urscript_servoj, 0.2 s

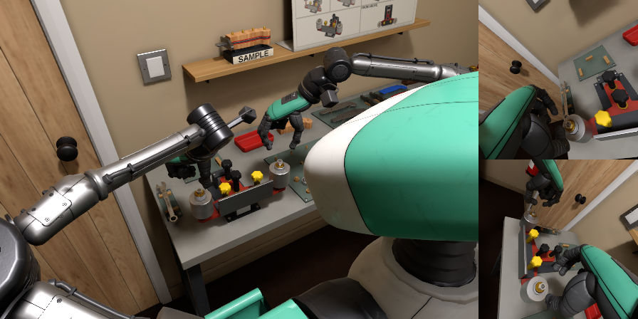R joints 126 55 -98 113 106 -60 5, 472 -89 198, 1 0 -100, 59 81 1, 40, tips 15 19 124, 24 74 125, 6 74 126, -10 40 66, -21 39 59. L joints 137 48 -109 123 79 -82 88, 475 133 175, 0 -1 -100, -97 -25 0, 10, tips 18 -29 106, 17 -65 108, 6 -43 74, -10 -41 66, -21 -39 59. Torso joints 221. Base. Camera -24 263 627, 71 -34 -62, -46 -88 -5
servoj([2.1959, 0.9569, -1.7065, 1.9718, 1.8537, -1.0492, 0.0890]) # right
rq_move(148) # right
set_thumb([0.015, 0.019, 0.124]) # right
set_index([0.024, 0.074, 0.125]) # right
set_middle([0.006, 0.074, 0.126]) # right
set_ring([-0.010, 0.040, 0.066]) # right
set_little([-0.021, 0.039, 0.059]) # right
servoj([2.3869, 0.8435, -1.9069, 2.1448, 1.3783, -1.4382, 1.5338]) # left
rq_move(228) # left
set_thumb([0.018, -0.029, 0.106]) # left
set_index([0.017, -0.065, 0.108]) # left
set_middle([0.006, -0.043, 0.074]) # left
set_ring([-0.010, -0.041, 0.066]) # left
set_little([-0.021, -0.039, 0.059]) # left
set_torso([0.221])
set_base([0.000, 0.000, 0.0000])

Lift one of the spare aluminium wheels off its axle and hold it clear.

set_index([0.023, 0.074, 0.125]) # right
set_ring([-0.010, 0.040, 0.067]) # right
servoj([2.3469, 0.9727, -1.8606, 2.1606, 1.4107, -1.2634, 1.1331]) # left
set_ring([-0.010, -0.040, 0.066]) # left
set_little([-0.022, -0.040, 0.059]) # left
set_base([0.000, 0.000, 0.0002])
